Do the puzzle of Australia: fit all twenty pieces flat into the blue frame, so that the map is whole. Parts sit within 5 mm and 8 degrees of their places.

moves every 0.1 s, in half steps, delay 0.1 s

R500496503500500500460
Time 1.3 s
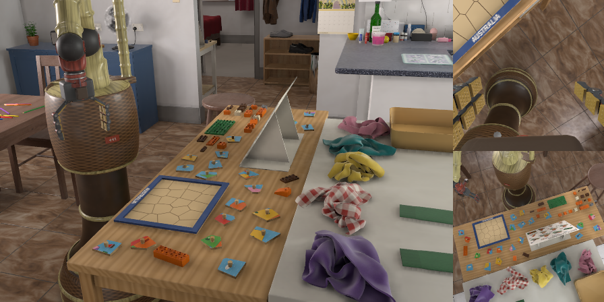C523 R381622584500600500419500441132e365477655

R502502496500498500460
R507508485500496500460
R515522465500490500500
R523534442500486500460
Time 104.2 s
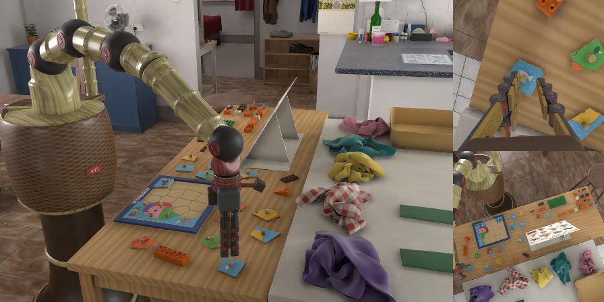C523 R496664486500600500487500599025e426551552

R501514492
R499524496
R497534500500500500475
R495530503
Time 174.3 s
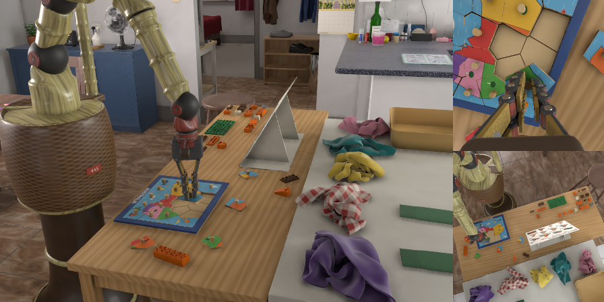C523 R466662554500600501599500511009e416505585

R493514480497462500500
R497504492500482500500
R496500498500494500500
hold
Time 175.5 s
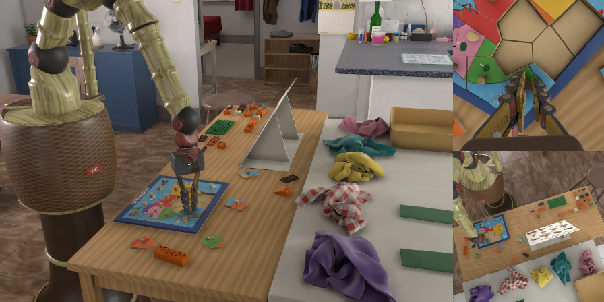C523 R466671550499600500593501537009e419513581

R499504496
R498502497
R499500498
R497500500
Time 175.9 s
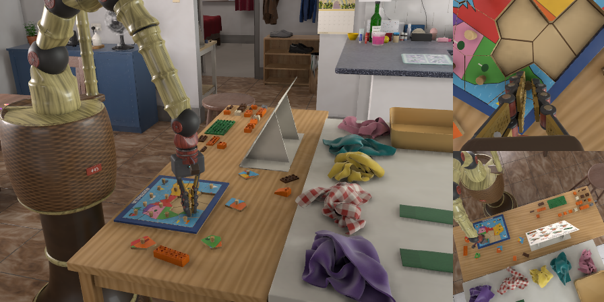C523 R466672550500600500593500537009e420514580

R497498500
hold
hold
hold
R497498500500500500516
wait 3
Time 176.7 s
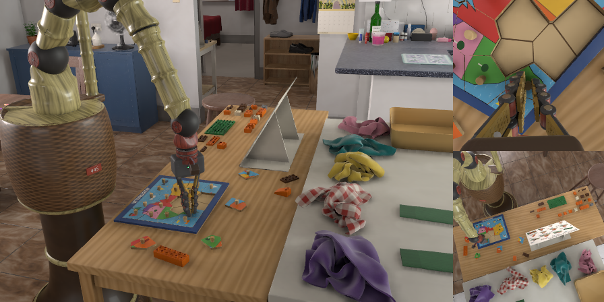C523 R466673550500600500593500537009e420514580

hold
hold
hold
hold
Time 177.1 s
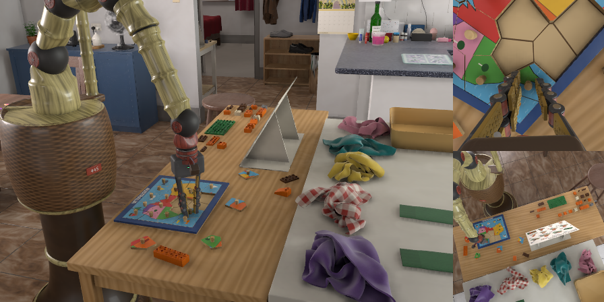C523 R466673550500600500593500537025e420514580

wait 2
R497478500
R498456501500502500500
R503434505499510498500
R506430515500524500500
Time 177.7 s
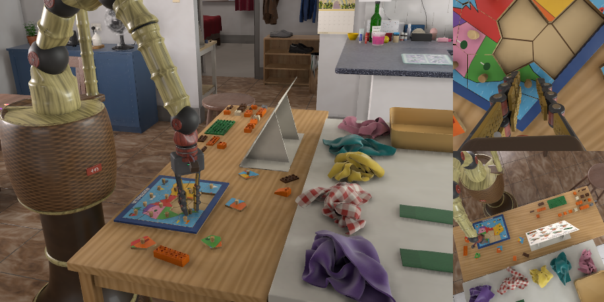C523 R466669550500600500593500536025e418511581

R516444530500548500500
R528468544500568500500
R537490560503584500500
R547496570502592499500
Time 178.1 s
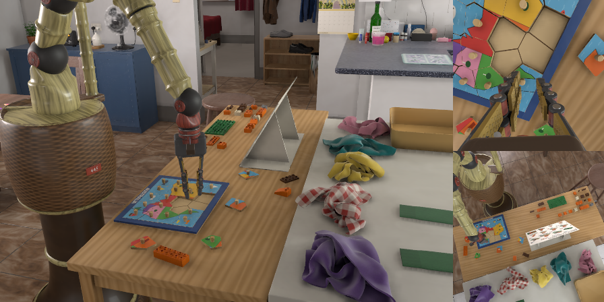C523 R470658555500600499600500507025e416504587

R550496578500596500500
R551496579500596500500
R552496581502596499500
R552496581502596499500
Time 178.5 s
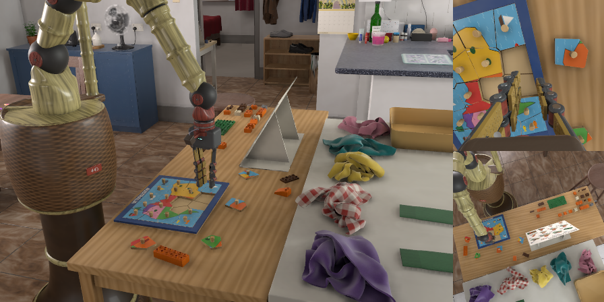C523 R480658571499600499583500444025e422505596

R552496581502596499500
R551498579502596499500
R551496579500596497500
R552496581500596497500
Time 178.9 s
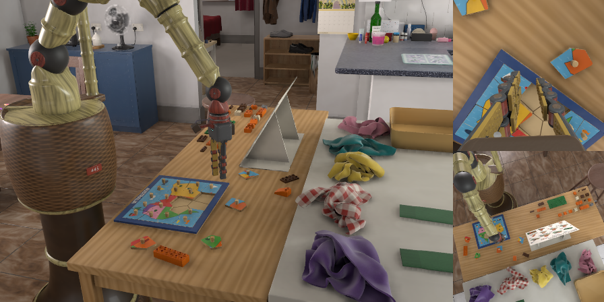C523 R491658587499600500529500404025e428508605

R550498582502596499500
R549500580502596499500
R552504578502596499500
R549512576502596499500
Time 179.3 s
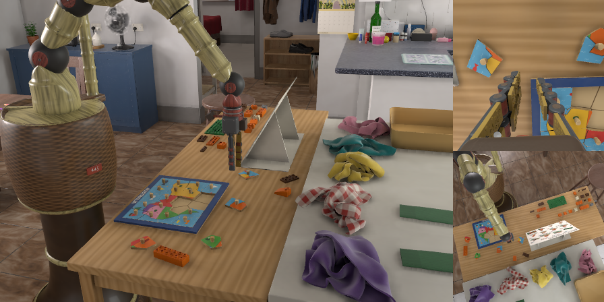C523 R502659604500600500463499407025e433511615

R540518564502592499500
R531518551500582497500
R520514535500560497500
R511510522502538499500
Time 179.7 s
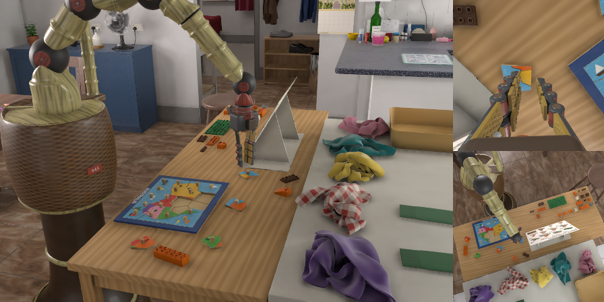C523 R512662617500600500415499448025e438517622

R504502509502518499500
hold
hold
R497498500500500500500
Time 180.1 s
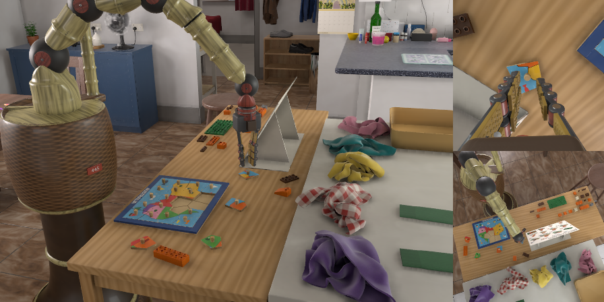C523 R514664620500600500407500463025e440519624

hold
R497496500
hold
hold
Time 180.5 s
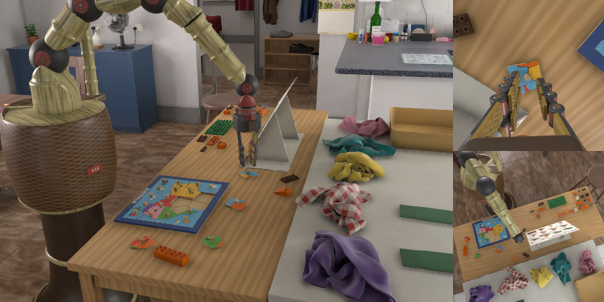C523 R514664620500600500407500463025e440520624

hold
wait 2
R497512500
R497530500
R497542500
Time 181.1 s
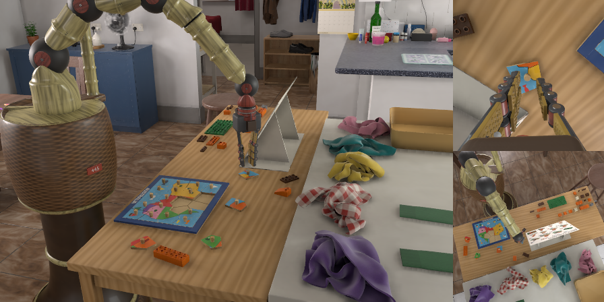C523 R514665620500600500407500463025e440520624

R499536498500500500475
R497522500
R497508500
hold
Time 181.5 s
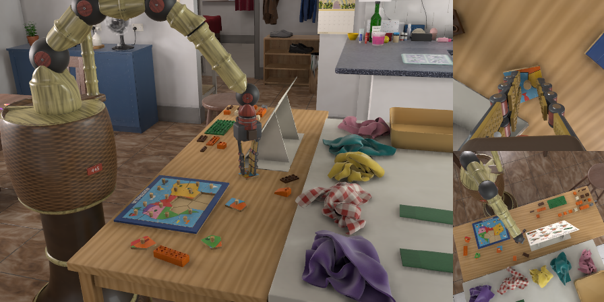C523 R514673620499600500407499463025e443526623

hold
hold
hold
hold
